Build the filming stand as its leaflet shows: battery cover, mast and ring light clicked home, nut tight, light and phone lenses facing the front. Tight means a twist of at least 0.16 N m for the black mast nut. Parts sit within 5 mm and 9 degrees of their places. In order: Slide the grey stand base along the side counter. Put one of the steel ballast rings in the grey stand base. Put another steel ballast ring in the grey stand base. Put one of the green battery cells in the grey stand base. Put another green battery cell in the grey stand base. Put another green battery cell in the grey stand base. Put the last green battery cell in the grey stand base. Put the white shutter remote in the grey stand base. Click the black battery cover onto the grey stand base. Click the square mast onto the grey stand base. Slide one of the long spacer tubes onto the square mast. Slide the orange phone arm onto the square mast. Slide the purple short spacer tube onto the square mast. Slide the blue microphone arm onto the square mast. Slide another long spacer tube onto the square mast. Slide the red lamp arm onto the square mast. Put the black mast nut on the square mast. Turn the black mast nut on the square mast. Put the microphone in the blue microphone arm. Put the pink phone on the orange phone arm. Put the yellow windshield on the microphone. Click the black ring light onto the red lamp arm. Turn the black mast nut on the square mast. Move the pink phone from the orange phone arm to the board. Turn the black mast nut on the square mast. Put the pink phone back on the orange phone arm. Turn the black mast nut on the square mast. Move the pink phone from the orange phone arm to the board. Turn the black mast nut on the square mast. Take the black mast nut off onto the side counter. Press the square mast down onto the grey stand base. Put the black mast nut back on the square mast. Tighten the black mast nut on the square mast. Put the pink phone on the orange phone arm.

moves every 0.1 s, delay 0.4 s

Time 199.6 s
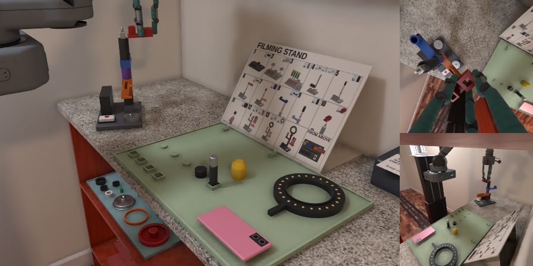C525 R451544537501600500598499520041e441453482

R484512513
R495511504501500500500
hold
hold
hold
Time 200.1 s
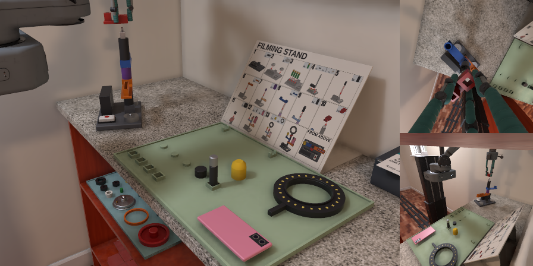C525 R434541551500600499599500516041e431456494

R500505501
R501510501501501500500
R501512500
R500511499
R500511499
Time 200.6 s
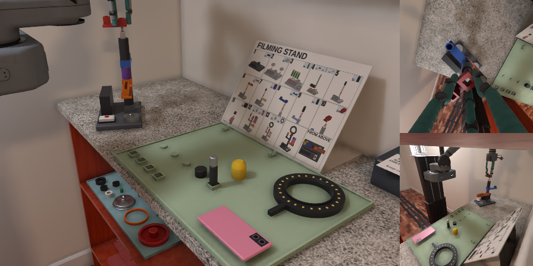C525 R433543551500600500599500516041e431457494

R500511501
R500511501
R500511500
R500507500
hold
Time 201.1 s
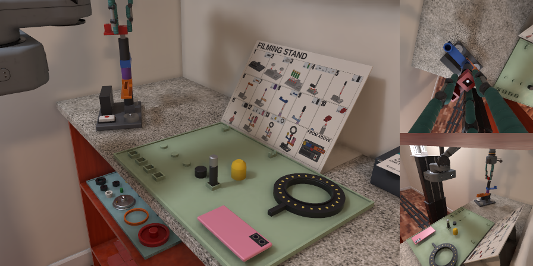C525 R434549551500600501599499515041e432459495

hold
R500501500500500500512
hold
hold
hold
hold
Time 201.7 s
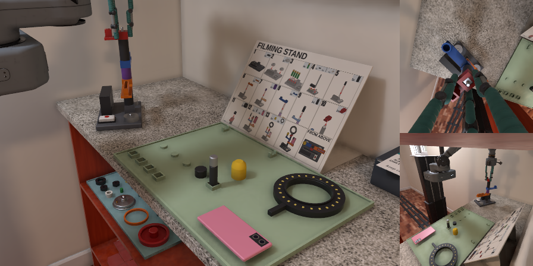C525 R434552551500600501599499515041e432460495

hold
R506499501
R517497503
R525496504
R527496505
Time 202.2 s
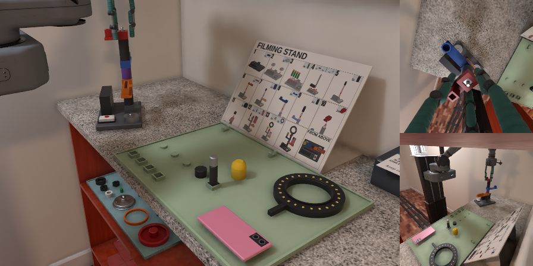C525 R434552551500600501599499515053e432460495

R526497501500500500490
R525499496
R523504484500498500500
R521510471500494500500
R518514460500490500500
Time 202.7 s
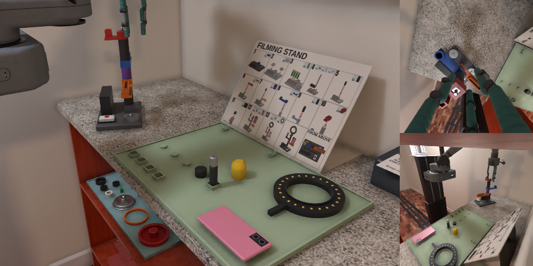C525 R447550553500600501599500515049e438461496

R517517451500487500500
R516520447500485500500
R516522446500483500500e512495463
R517522447499482500500
R518523447499481500500
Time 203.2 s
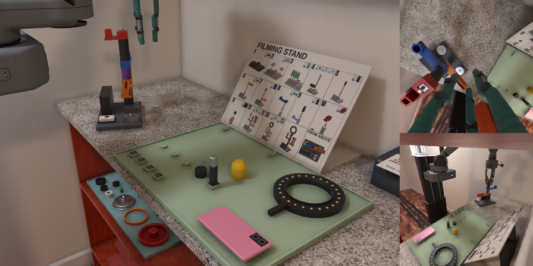C525 R456556536500600501596500528043e445457484

R518523448499480501500
R519524448499480501500
R520524449500480500500
R521524449500479500500
R522525450499479500500
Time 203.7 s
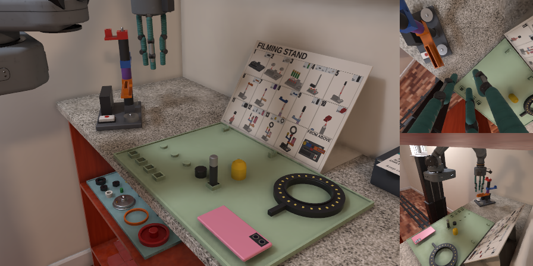C525 R466569507500600501580499559043e451455466

R524526451499480500500
R525527453500481500500
R527527453500482500500
R528528454500483500500
R528530456500484500500e528524475
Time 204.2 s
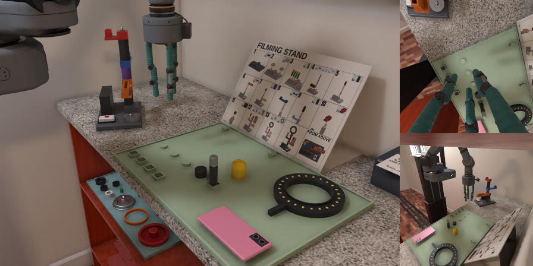C525 R478583480500600501552499585043e461458455

R527532461499486499500e526527479
R525533467499489499500e526529484
R519531477500493499500e521527488
R511526488e513522494
R504517496500499499500
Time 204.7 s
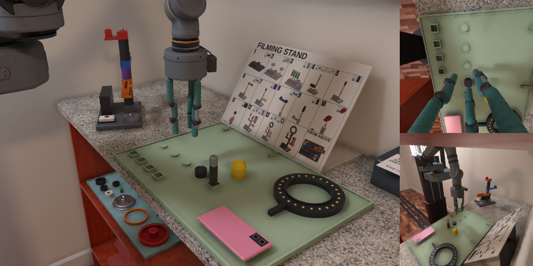C525 R492599456499600501524500597043e476470442

R501506500
R500501500
hold
hold
R500504500
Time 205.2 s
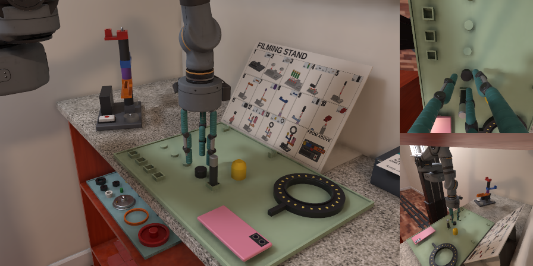C525 R498610450500600501517499598043e483481439

R500510500
R501515500
R501518499
R500515500
R500510500
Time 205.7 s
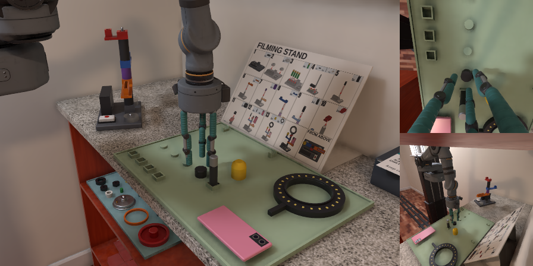C525 R498612450500600501517499598043e484482440

hold
R500501500
hold
R499500500500500500483
hold
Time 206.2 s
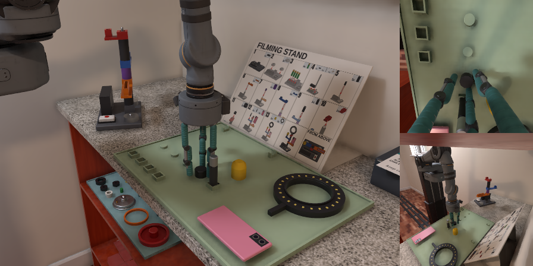C525 R498619450500600501517500598043e486488441

R500500500
hold
hold
hold
R500499500
R500496500
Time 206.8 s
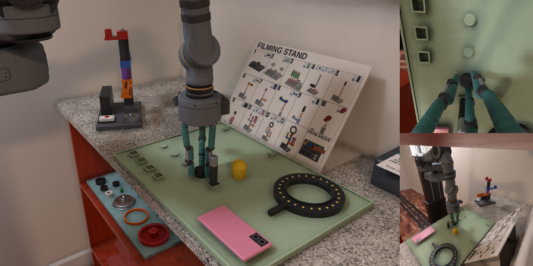C525 R498619450500600501517499598031e486488441

R500492500
R500486500
R500481500
R500483500
R500488500
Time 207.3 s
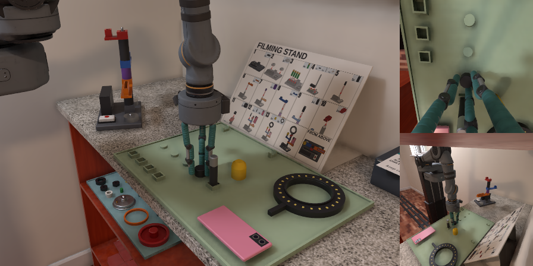C525 R498617450500600501517499598031e485487441

R500494500
hold
hold
R497488505500498500500
R493475511500495500500
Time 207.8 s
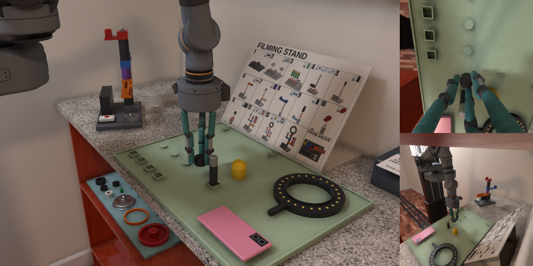C525 R498610450500600501517499598031e483480439

R486466522499487500500
R481464530499477500500
R480466534499471500500
R480470533500469501500
R480474531500469501500
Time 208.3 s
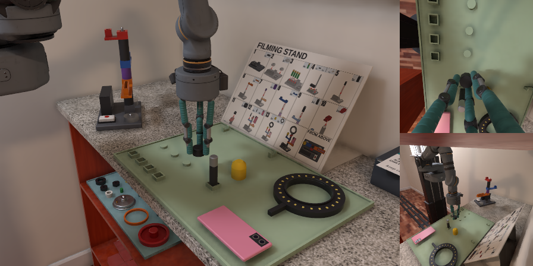C525 R495601454500600501508499600031e478472442

R481476530500468501500
R482477529499468501500
R483479528500469500500e482490508
R484480528500469500500
R484480526500469501500
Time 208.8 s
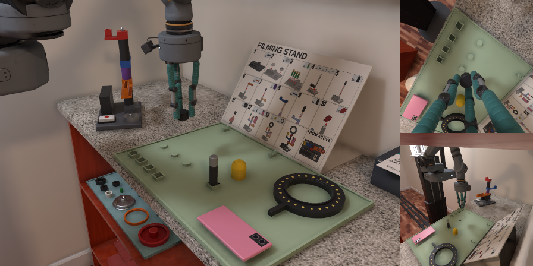C525 R484585471500600500453500588031e466459449

R484481526500469501500
R484482527500469500500
R484482526500469500500
R485482525500469500500
R485482525500469500500
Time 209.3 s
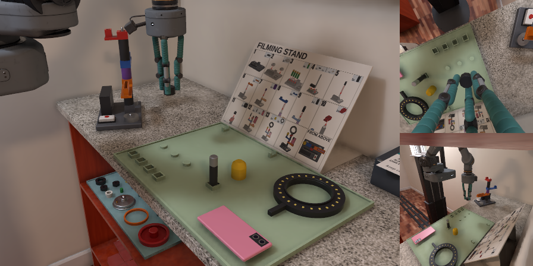C525 R475573486500600500412500547031e457454454

R484483525500469500500
R484483526500469500500
R484483526500469501500
R484483526500469500500
R484483526500469500500
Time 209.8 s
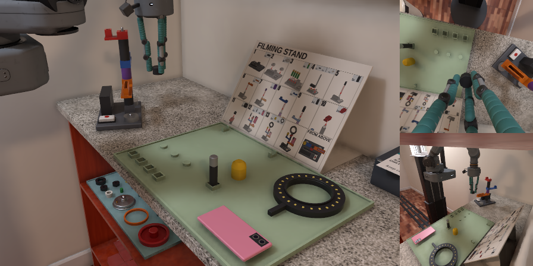C525 R467563500500600500401500490031e450450459

R484483527500469500500
R483483528500469500500
R482483529500469500500
R482483529500469500500
R481483531500469500500
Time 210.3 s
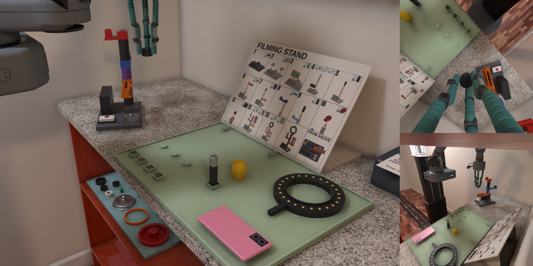C525 R458554514499600500423500436031e445449466

R480482533500469499500
R478481536500469499500
R476482538500470500500
R475485540500473500500
R476491540501477500500
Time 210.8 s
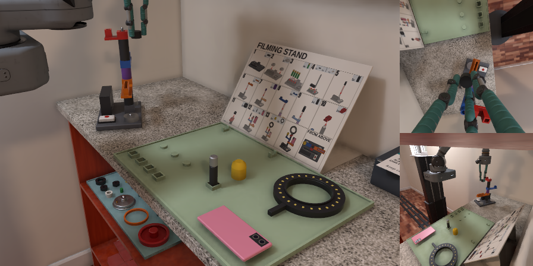C525 R448544530499600500471500404031e440450476

R482503530501487500500
R490512516
R497510506501499500500
hold
hold
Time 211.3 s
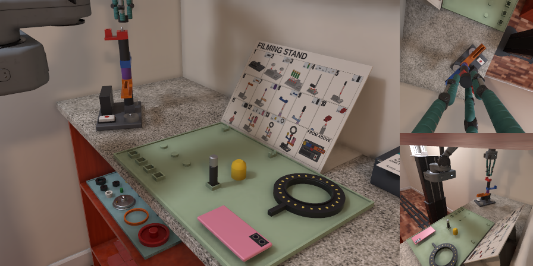C525 R435538550499600499515499401031e432455493

hold
R500502500500501500500
R501504500
R501506499
R500506499
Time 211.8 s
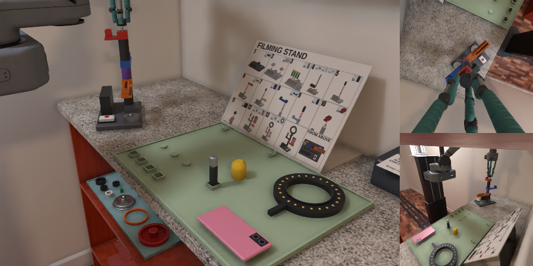C525 R435541552499600500516500401031e432456494

R500505500
R500504500
R500503500
hold
hold
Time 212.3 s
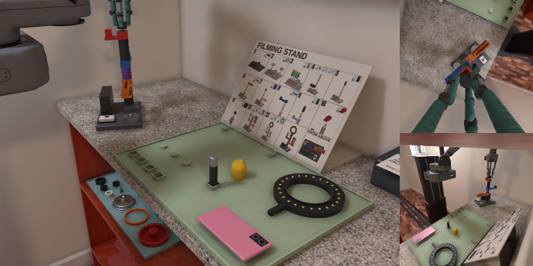C525 R435544552499600500515500401031e432457494

R500502501
R500503501501504500500
R500503501501522500500e502504498
R500503501501542500500
R500503500500553501500
R500503501500555500500
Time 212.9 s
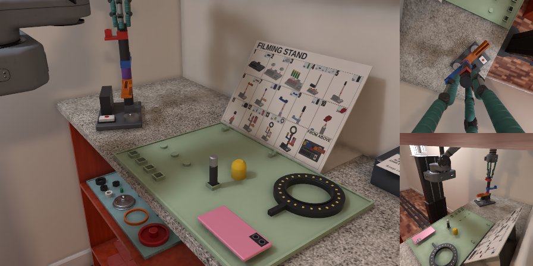C525 R435544551500600500509500400031e432457495

R500503501500555500500
R500503500500554500500
R500503500501555500500
R500503501500555500500
R500503501500555500500
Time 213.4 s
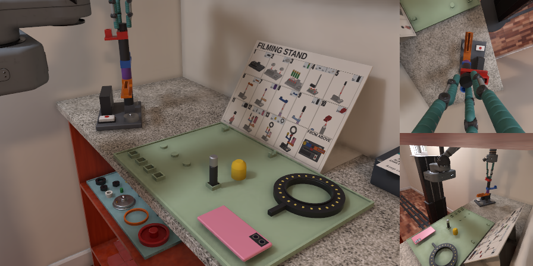C525 R435544551500600500423500436031e432458494

R500503501500555500500e501504499
R500503500500555500500
R500503500500554500500
R500503501500555500500
R500503501500555500500
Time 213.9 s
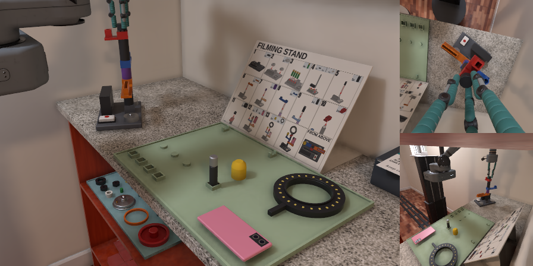C525 R435544551500600500403500523031e432458494

R500503501500555500500
R500503501500555500500
R500503501500555500500e501503499
R500503500500555500500
R500503500500555500500
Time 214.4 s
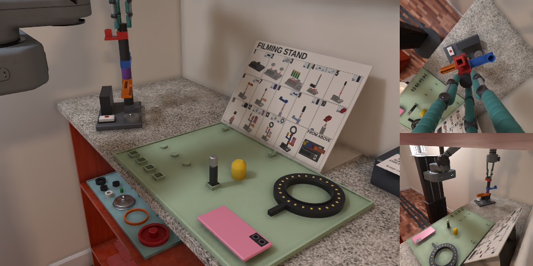C525 R435544551500600500468500595031e432459495

R500503501500554500500
R500503501500554500500
R500503501500555500500e501504499
R500503501500555500500
R500503500500551500500
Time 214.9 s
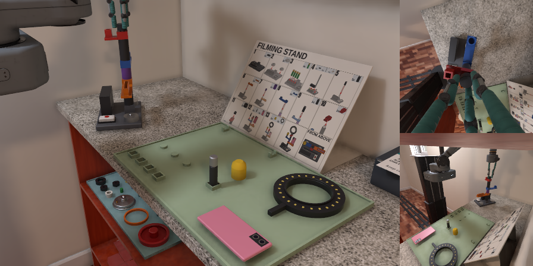C525 R435544552500600499563501577031e433459495

R500503501500532500500
R500503501500512500500
hold
hold
R500503501500500500510
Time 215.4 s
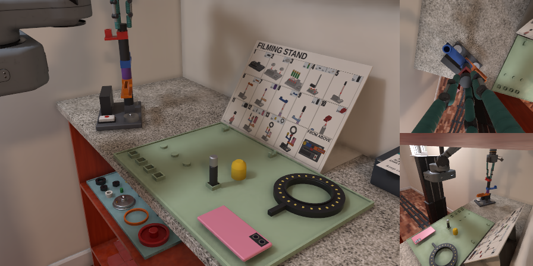C525 R435544551499600500600501501031e433460494

R500503501500500500509
hold
R500500500
R500499499500497500500
R500498500500478500500
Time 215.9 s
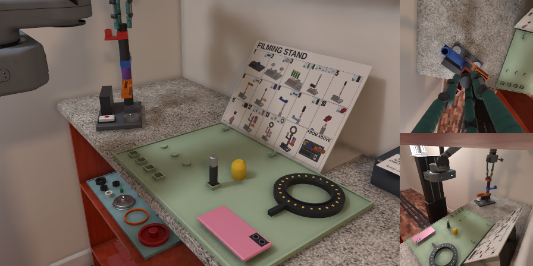C525 R435545552499600500600501499038e433460494

R500497500500457500500
R499498500500448500500
R500499500500446500500
R500500500500446500500
R500500500500446500500
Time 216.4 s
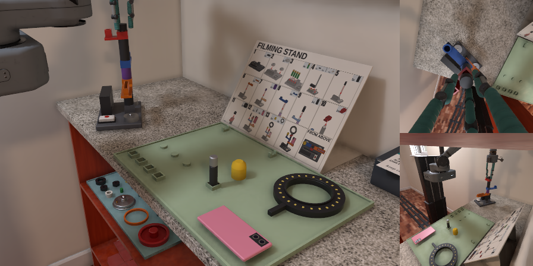C525 R435545552499600500595501531040e433460494

R500500500500446500500e501502498
R500500500500446500500
R500500499500446500500
R500500500500446500500
R500500501500446500500
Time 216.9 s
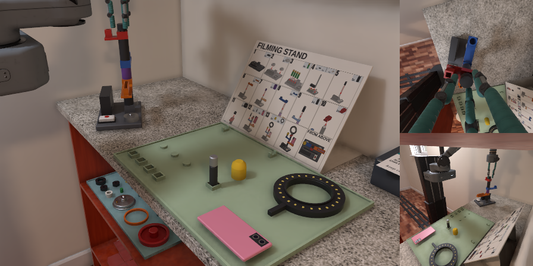C525 R435544552500600500514500599040e433459494

R500500500500447500500
R500500500500447500500
R500500500500446500500
R500500500500446500500
R500500500500446500500
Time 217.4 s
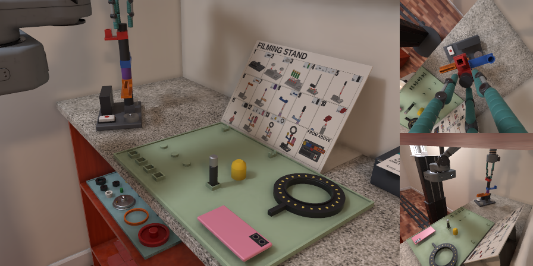C525 R435544552500600500431500572040e432458494

R500500500500446500500
R500500500500446499500
R500500500500446499500e500503500
R500500500499447500500
R501501500499447500500
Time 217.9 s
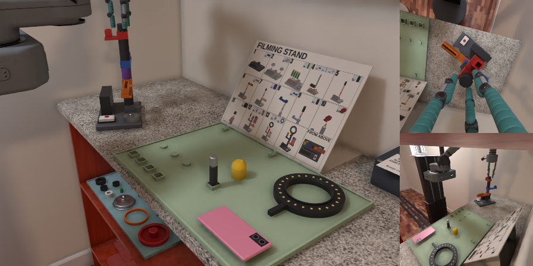C525 R435544552499600501405500469040e432457494

R501501500500446500500
R499500500500446500500
R499499500500450500500
R500500500500469500500
R501500500500489500486
